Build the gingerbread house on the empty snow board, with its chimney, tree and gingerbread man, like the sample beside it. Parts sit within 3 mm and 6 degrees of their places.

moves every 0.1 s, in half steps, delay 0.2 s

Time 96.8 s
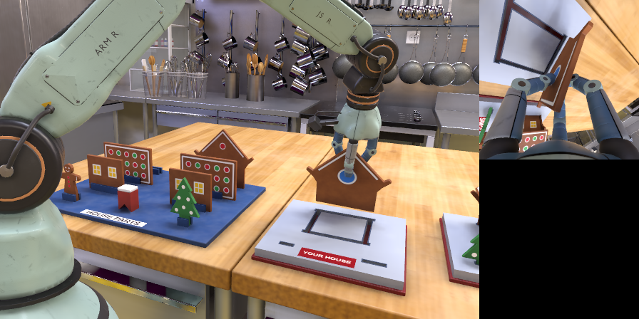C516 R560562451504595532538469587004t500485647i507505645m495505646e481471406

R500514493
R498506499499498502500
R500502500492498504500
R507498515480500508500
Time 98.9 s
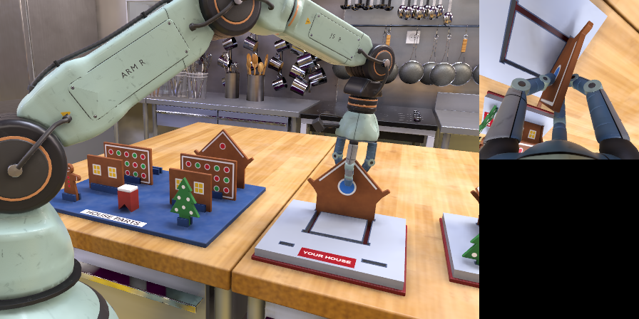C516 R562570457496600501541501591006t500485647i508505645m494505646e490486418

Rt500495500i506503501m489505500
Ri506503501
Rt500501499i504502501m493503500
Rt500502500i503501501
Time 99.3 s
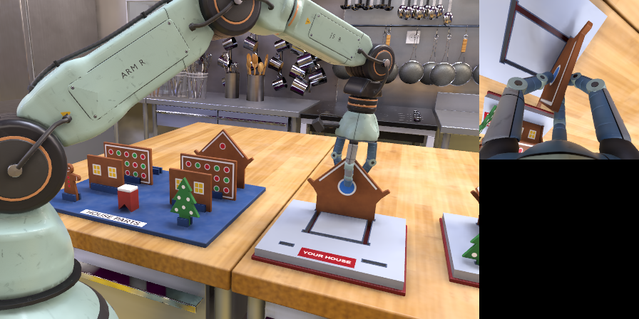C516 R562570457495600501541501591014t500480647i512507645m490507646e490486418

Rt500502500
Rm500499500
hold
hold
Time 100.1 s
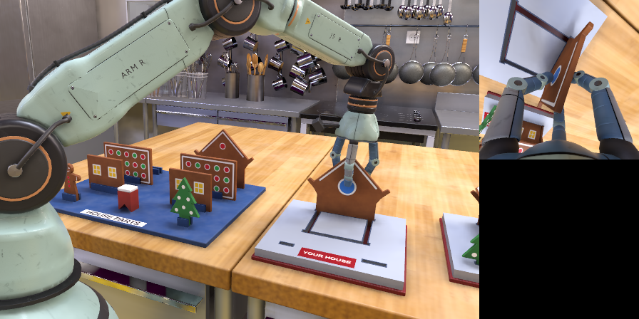C516 R562570457495600501541501591022t500481647i516509646m484509646e490486418

R494402501
R473404503
R448418508
R419452512
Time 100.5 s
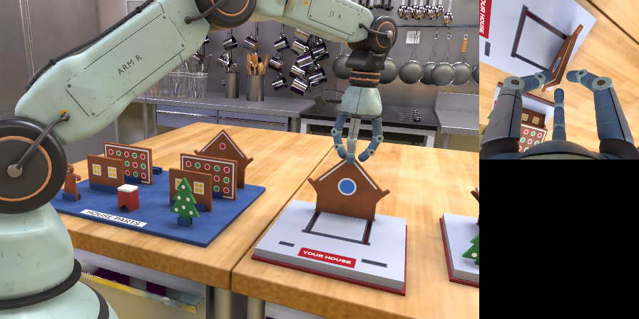C516 R562551458496600501541501591029t500477647i520511646m481511646e486481417

R398488514498500499500
R392510515
R390518514
R390524514500498500500
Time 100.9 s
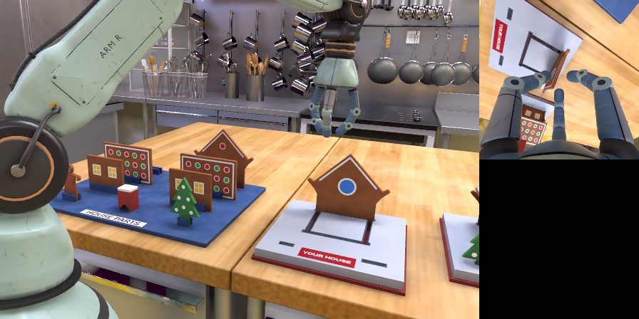C516 R546543460497600500541501591030t500477647i520511646m481511646e474470415

R393526514
R392526515500500500500
R395526515500500500500
R395528515500500500500
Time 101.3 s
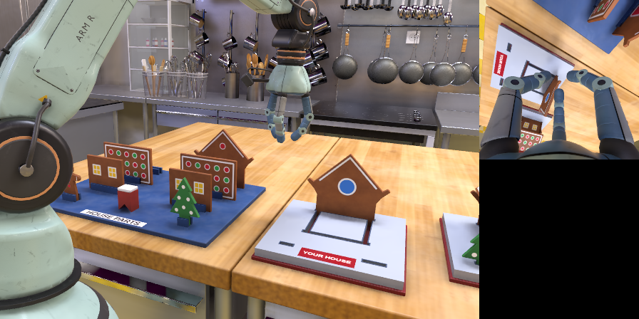C516 R519549464498600500540501592030t500477647i520511647m481511646e456458411

R392530515500500500500
R393530514498500499500
R396532513
R400536514500498500500
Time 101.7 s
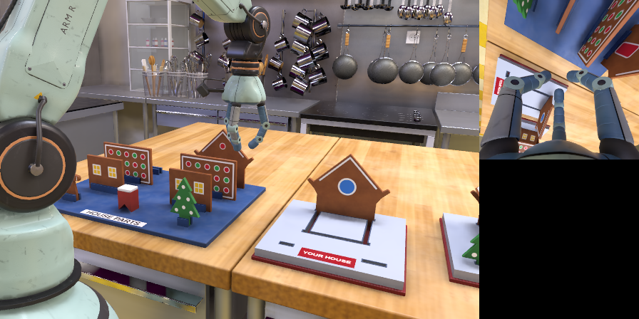C516 R496555467499600500540501592030t500477647i520511647m481511646e445454408

R412538512
R435534509
R457528506
R481516504
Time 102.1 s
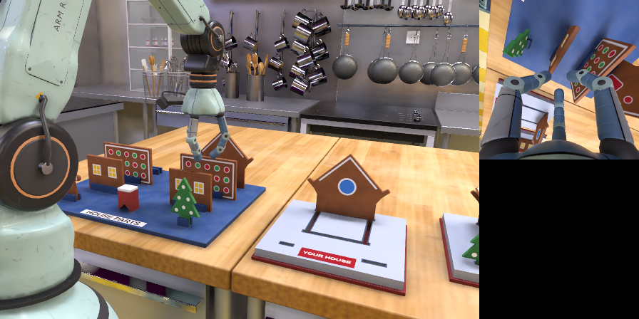C516 R476563470500600499539501592030t500477647i520511647m481511646e440452408

R494506501
hold
hold
R503524499t500502499i498499499m501499499
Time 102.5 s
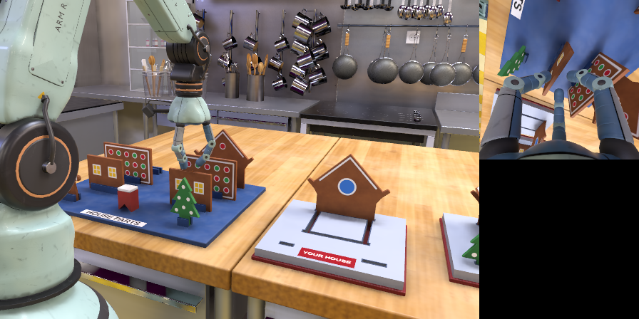C516 R472566471500600499540501592030t500477647i520511647m481511646e440453409

R503546499503500499500t500506498i494497498m506497498
R503550499t500505500i496498500m503498501
R501542498m502499501
R500524500t500503501i498499501m502499501
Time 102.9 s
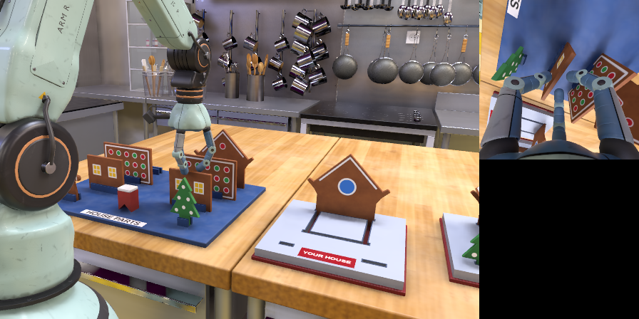C516 R472572471500600500540500592023t500480646i517510645m483510645e442454412

R500508500t500504500i497498500m504498500
Rt500505500i496498500
Rt500505500i496498500m504498500
Rt500499500i496498500m504497500
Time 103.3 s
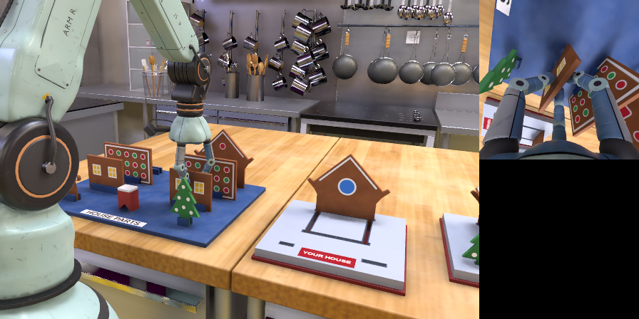C516 R472577471500600501540500592016t500485647i514508646m486508646e443455414

Rt500499500i496497500m500499500
Ri495497500m499500500
Ri495497500
Ri495497500
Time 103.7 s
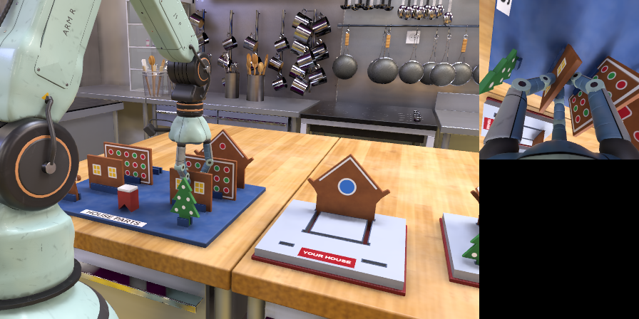C516 R472577471500600501540500592012t500485647i511507647m488507647e443455414

Ri494496499
R500496500t500505498i496496497m505497498
R500476500t500508496i493494494m509495495
R503452499500498500500t500511495i490493492m512493494
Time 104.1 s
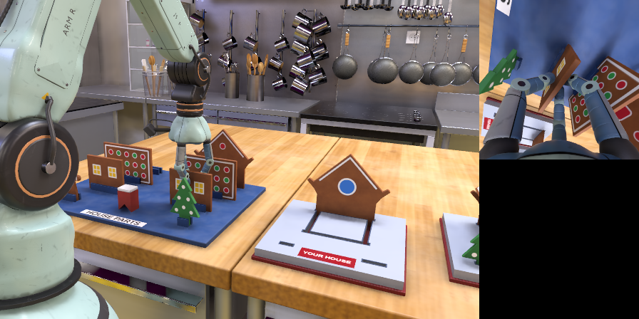C516 R472577471500600501540500592010t500484647i507505648m487508647e443455414

R520432489502490501500m508495495
R542424478503480502500m506496497
R562444467506472502500i492492494m505496497
R575466459509466501500
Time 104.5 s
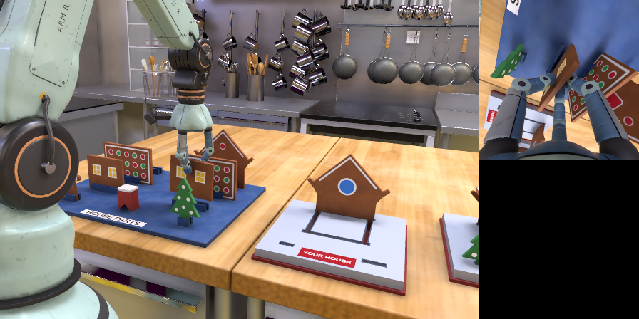C516 R474567470500600501537499593005t500486647i505505646m492505644e440453408

R575484455507464500500
R577490456507462500500
R577494456507462500500
R578498454507462500500
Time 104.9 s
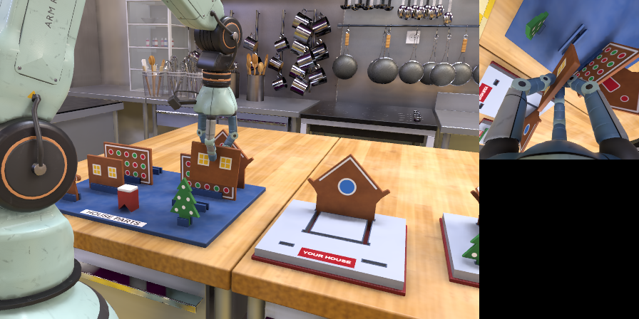C516 R489559461498600507514494599005t500486647i505505646m492505645e441451402

R576500453509462501500i493491495
R576500453509462501500
R578500454508462498500
R578502454508462498500
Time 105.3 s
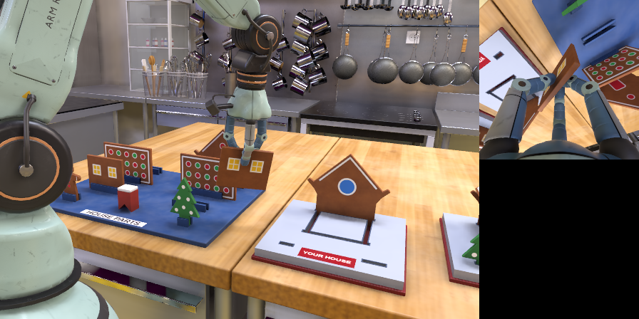C516 R507558450494599513482486597005t500486647i505505646m492505645e450453401

R578502454507462500500i491493494m507495496
R580504455507462500500
R581506461509462501500
R581508464509462501500
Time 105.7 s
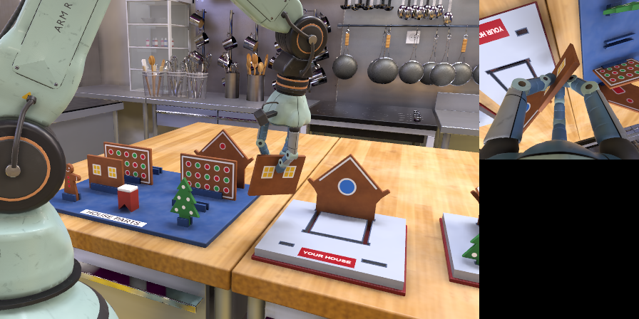C516 R524558440489598516456481588004t500486647i505505646m492505645e461457401

R583512468508464498500
R585516472508464498500
R585520479509462501500
R588526485509464501500
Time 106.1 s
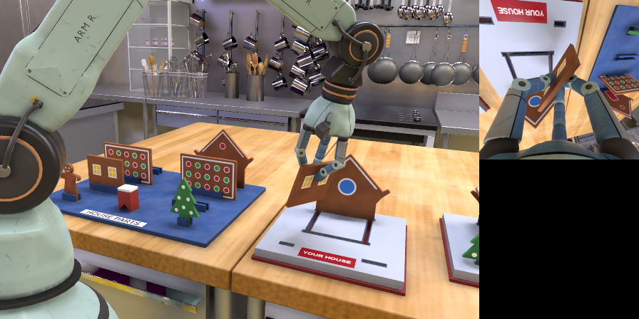C516 R542560432484597519434475571004t500486647i505505646m492505645e477466401

R589532494508466498500
R586534499508468498500
R565528504506474499500
R543520505504484501500
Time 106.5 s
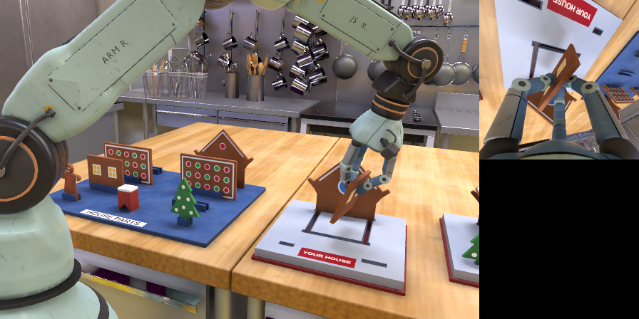C516 R558565430478596519419471551004t500486647i505505646m492505645e491478401

R521510505503492499500
R509504501
hold
R502500501501500498500
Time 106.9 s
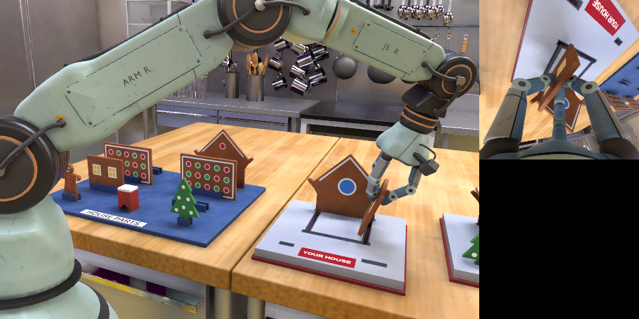C516 R569569430475595519413469539004t500486647i505505646m492505645e501491401

hold
hold
R505504503504502498500
R508510506507502497500
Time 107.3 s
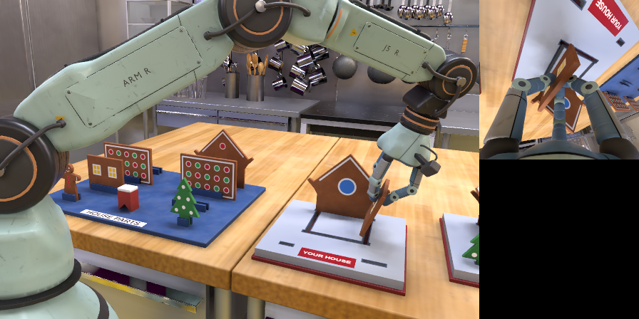C516 R569570430476595520413470538004t500486647i505505646m492505645e501491401

R510514507507502497500
R508514506507500497500
R505512503504500498500
R503510499i492492494
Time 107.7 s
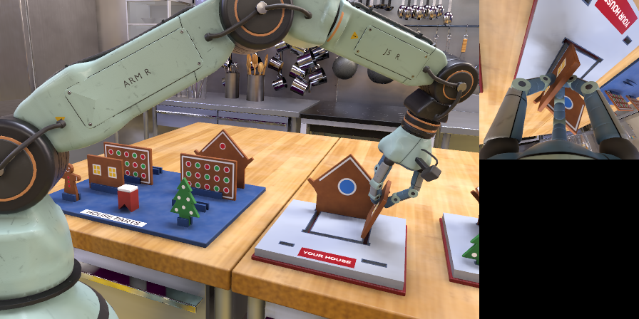C516 R571572432478595524412470538004t500486647i505505646m492505645e502492401

R503506499499500497500
R502504501497500491500
R491500506492500480500
R479498510487500469500
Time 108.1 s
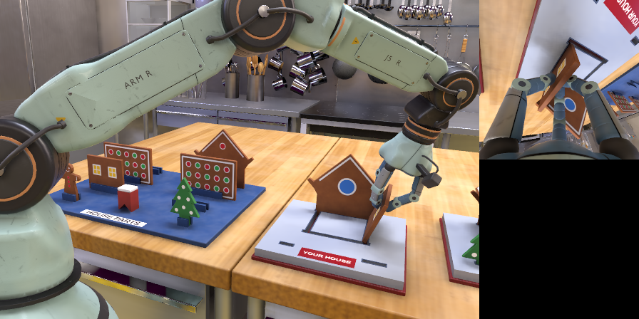C516 R572574432480595525412472537004t500486647i505505646m492505645e501491401

R471498514485500465500
R471500514484500467500
R483504515483500479500
R493506514482500490500
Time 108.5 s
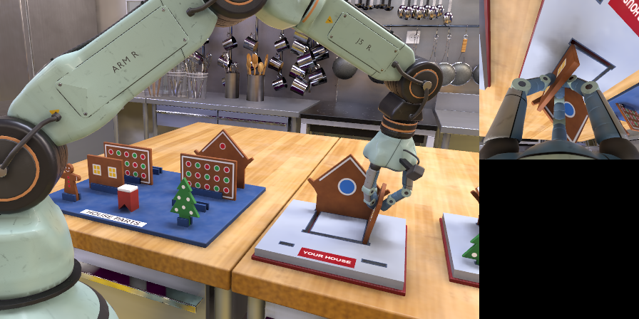C516 R569574433498599517408491539004t500485647i505505646m492505645e492480404

R499512512487500498500
R501516506492500502500
R501512503
hold
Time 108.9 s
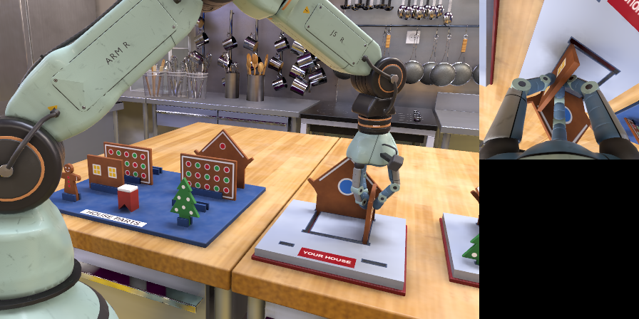C516 R567576436508600505408505539004t500486647i505505646m492505645e487477408

hold
hold
R500502500
R502504501t500507497i494494496m505496497
R502504501t500502499i498498499m502499499
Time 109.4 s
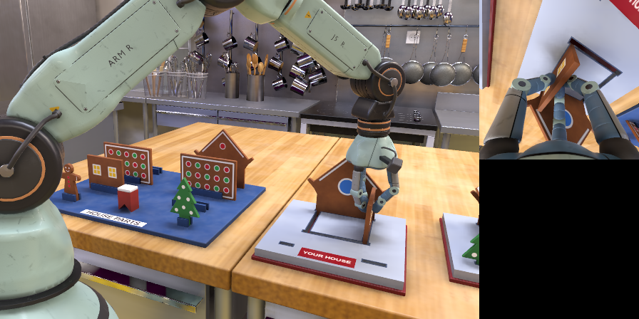C516 R567577436507600504408505539004t500486647i505505646m492505645e488478409

Rt500499500i501501500m499501500
Rt500497500i503502500m497502500
Rt500495500i504502500m495502500
Rt500494500i511505500m494502501
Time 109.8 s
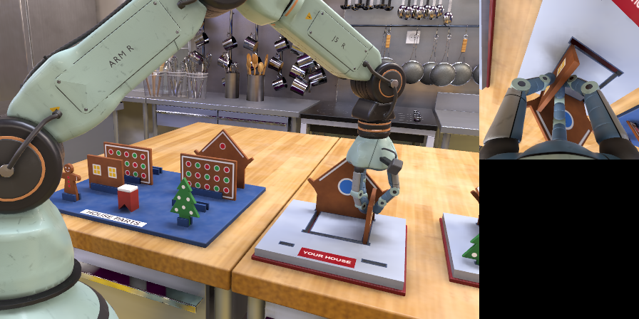C516 R567578436507600504408505539006t500484647i506505646m492506645e488478409

Rt500498499i510504500m495502501
Ri507502500m496502501
Rt500502499m497502501
Rt500501500m498501501
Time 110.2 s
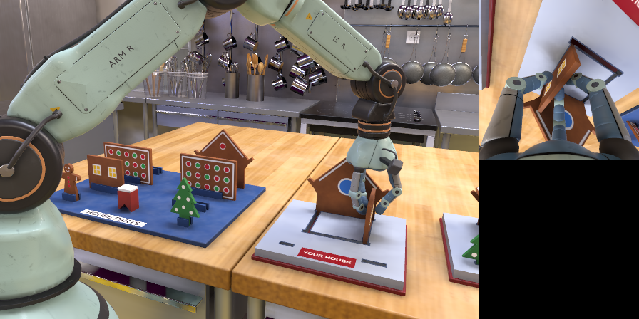C516 R567578436507600504408505539019t500479647i513509646m487508645e488478409

hold
hold
R498474499t500496500i504502500m496502500
R497444501
R497416501
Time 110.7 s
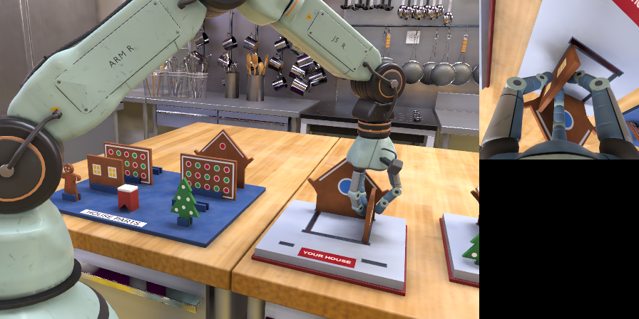C516 R567577436507600504408505539022t500481646i516509646m484510646e488478409

R493402503500502500500
R466408513500510500500
R434428525501520503500
R410456532501526503500
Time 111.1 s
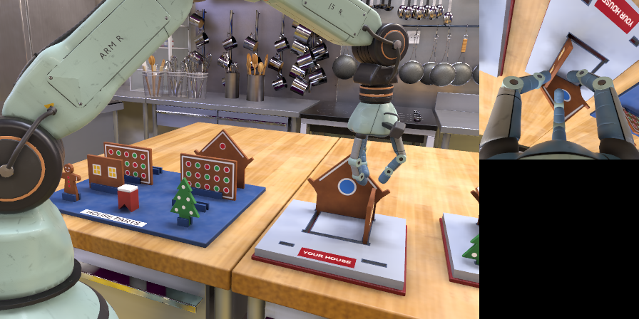C516 R563557438508600504409505542030t500477646i520511646m480511646e480470407

R401478538499530502500
R397494540501532503500
R393502542501532503500
R392506540499532504500
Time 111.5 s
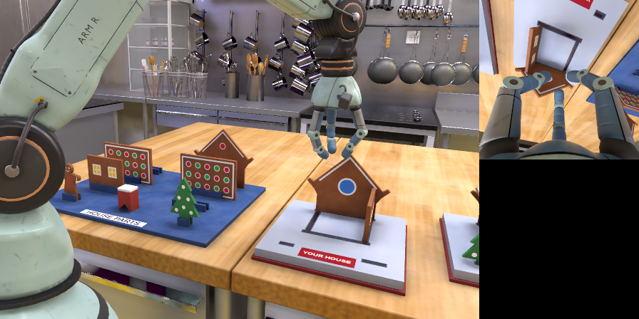C516 R543551446507600503421504561030t500477646i520511646m480511646e465460406

R395506539501532503500
R395508539501532503500
R395508539501532503500
R395508539501532503500
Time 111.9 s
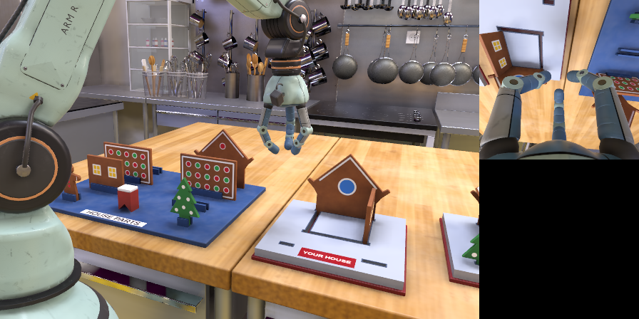C516 R519552455507600502438503578030t500477646i520511646m480511646e452455406

R394508541501532503500
R394508541501534506500
R395508539502532504500
R395508539501532503500
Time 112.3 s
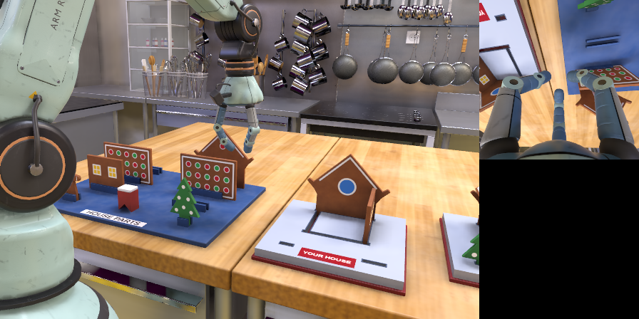C516 R496554464505600501458502591030t500477646i520511646m480511646e443452404

R394508541501532503500
R396508542502532504500
R394508541502532504500
R395508539501532503500
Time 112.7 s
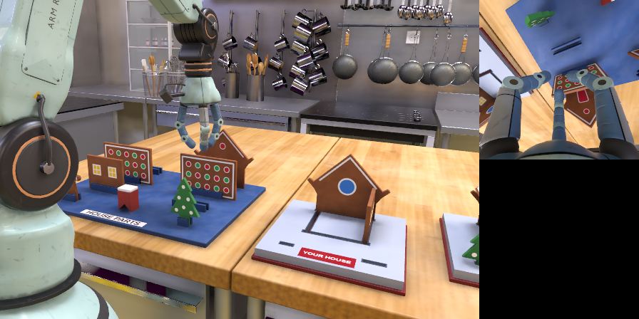C516 R476555471505600500478501598030t500477646i520511646m480511646e438451404

R397508540501532503500
R393508542502534504500
R396508542502534504500
R394510541502532504500
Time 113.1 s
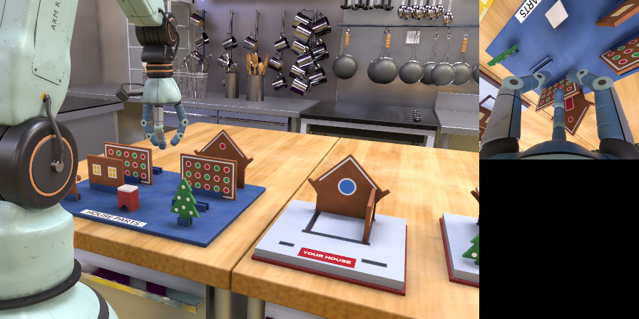C516 R450557481503600500505500600030t500477646i520511646m480511646e433451407

R394514541502532504500
R398518541501532503500
R406522537499528504500
R432526528502520504500
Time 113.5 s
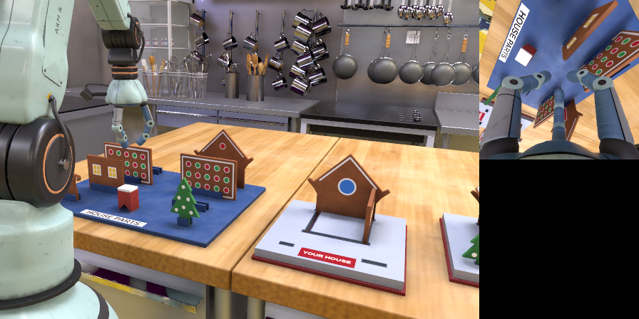C516 R430560489502600500527499596030t500477646i520511646m480511646e430453412

R459526518502514504500
R483516507
hold
R500500500500500500500
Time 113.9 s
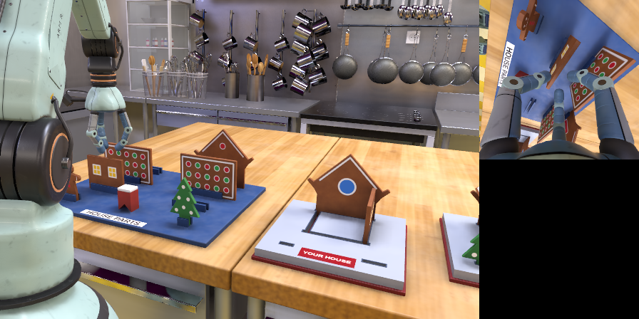C516 R417565494500600500540500592030t500477646i520511646m480511646e426457421

hold
hold
R502516504
R502532504t500504500i497498500m503498500
R501542503t500502500i496498499m504498499
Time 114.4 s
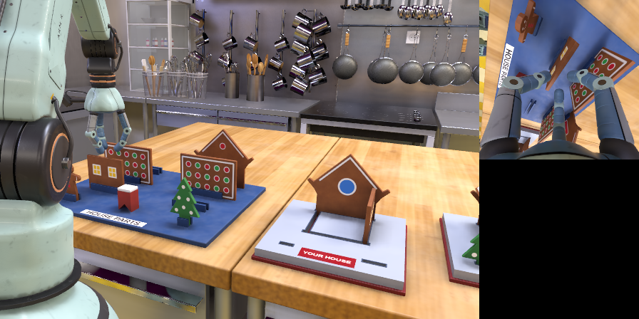C516 R417565494500600500540500592030t500477646i520511646m480511646e426457421

R500546500t500503500i497498500m503498500
R500540500t500504500i497498500m504498500
R500528500i497498501
Rt500504500i497498500m504498500
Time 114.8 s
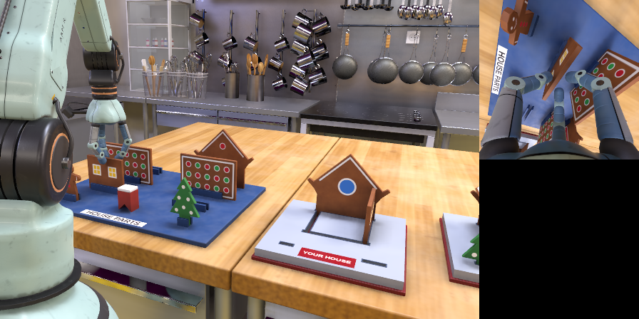C516 R417573495500600500540500592024t500479646i517510646m483510646e426459425

R500504500t500504500i496498500m504498500
R500500500502500501500t500504500i496498500m504498500
Rt500504500i496498500m504498500
Rt500499500i496498500m504497500
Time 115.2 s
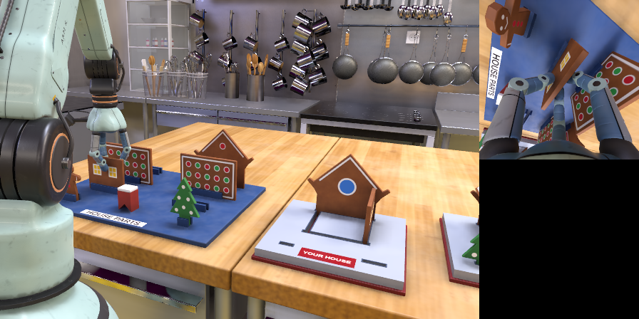C516 R417577495500600500540500592016t500484646i514508646m487508646e425460427

Ri495497500m499500500
Ri495497500
Ri495497500
Rt500501499i498498498m502499499
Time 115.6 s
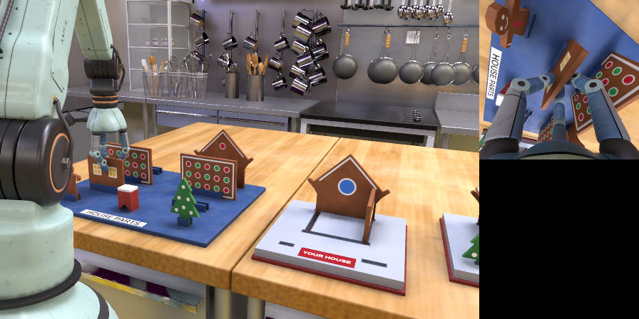C516 R417577495499600501540500592011t500484647i510506647m489507647e426460427

Rt500505498i495496496m507496497
R500496500t500509496i492494494m511494495
R500472500t500510496i491493494m511494494
R503446495498502499500m507495496
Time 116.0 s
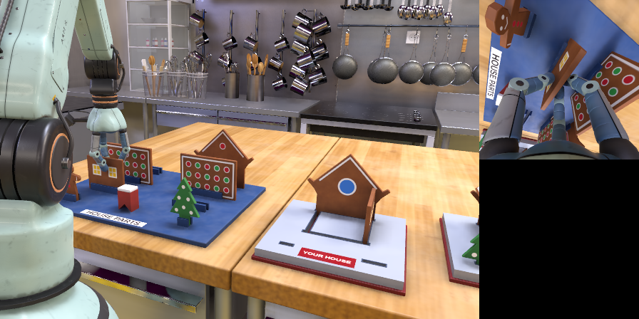C516 R417577495499600501540500592007t500484646i506505646m491506645e426460427

R525428485499510497500
R549426475502518497500
R574444464503528495500i493493495m505494496
R589472452505534493500
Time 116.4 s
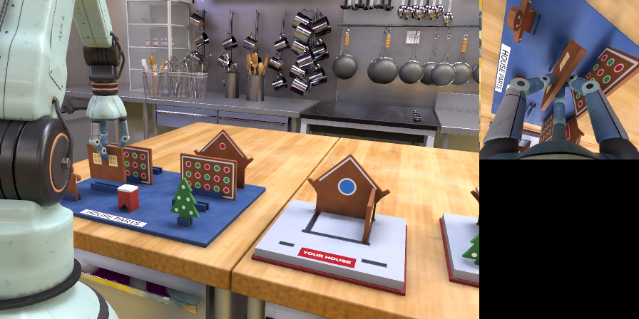C516 R419567493500600500542499591005t500485646i506505646m493505645e426457421

R596488450503538492500
R598496446504538491500
R599502445504538491500
R599506445506540492500
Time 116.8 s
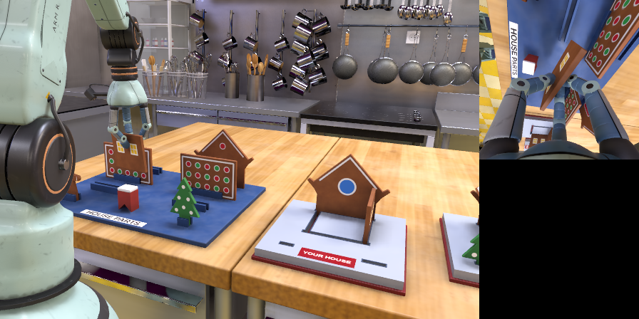C516 R440559482505600503565494576004t500485646i506504646m493505645e431451405

R598508446506538492500i494492495
R597508448504538491500
R597506448504538491500
R600508447504540491500
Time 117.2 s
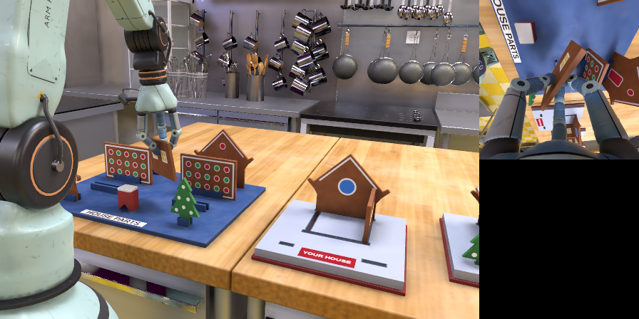C516 R459560472511599505582488557004t500485646i506504646m493505645e433449399

R600508447504538491500
R598508446504538491500m504494497
R600508447504538491500
R599508452504538491500
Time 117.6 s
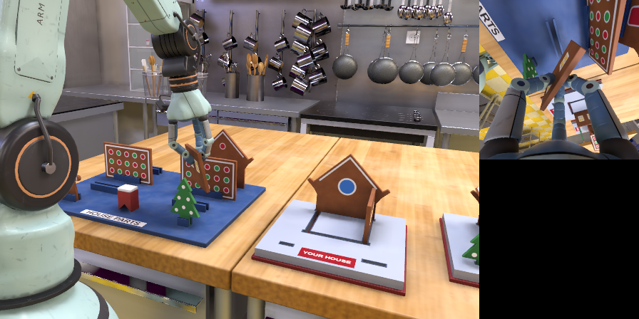C516 R483561459519598504594481527004t500485646i506504646m493505645e435449396

R602510454504538491500
R603512460504538491500i495492496
R605514468504538491500
R608516477504538491500
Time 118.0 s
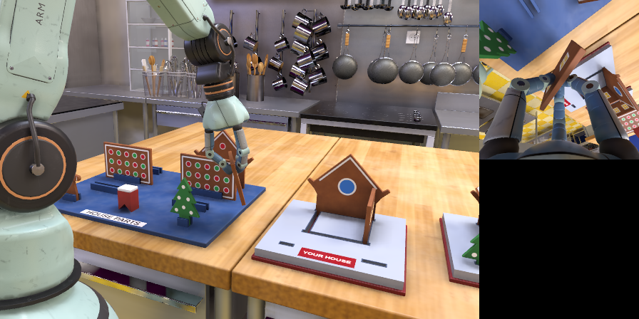C516 R505563448525597501597475499004t500485646i506504646m493504645e441450399

R607520489504536491500
R602522500505532493500
R578518507503524495500
R552512509502516494500t500510495i496492496m503494497
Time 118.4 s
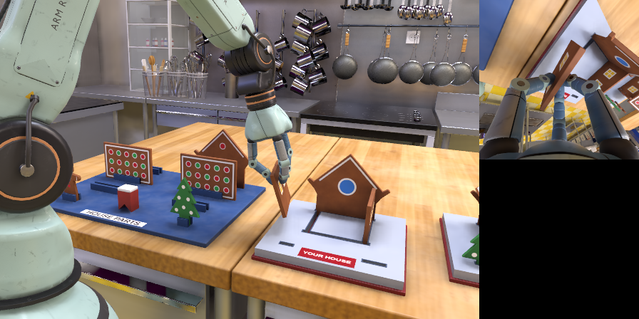C516 R525566443529596497592471475005t500485646i506504646m493504645e450454404

R526508508
R509504504
R503500502501500498500
hold
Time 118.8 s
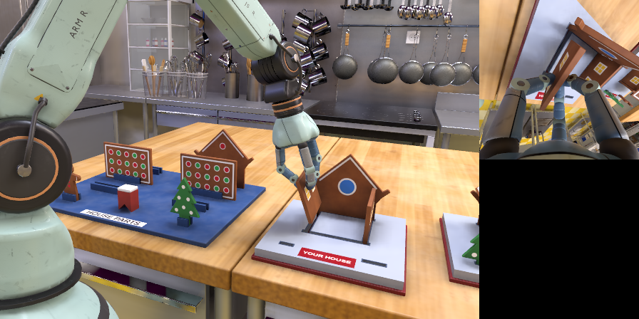C516 R537569444531595495587469463005t500485646i506504646m493504645e459458409

R500500500
hold
R500502500
R498514506503502502500m502493498
R495524511506504502500
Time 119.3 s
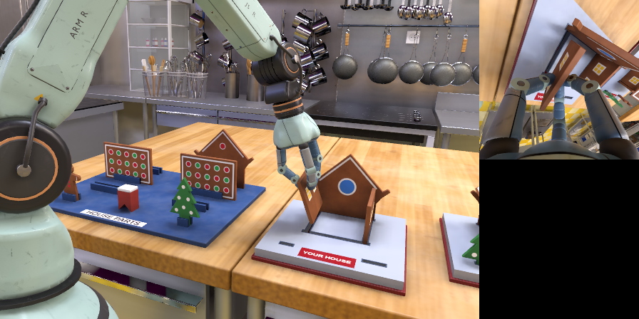C516 R537569445532595495587469463005t500485646i506504646m493504645e459458409

R496522509504502501500
R497514505
R496508502502500504500
R497504501504500508500
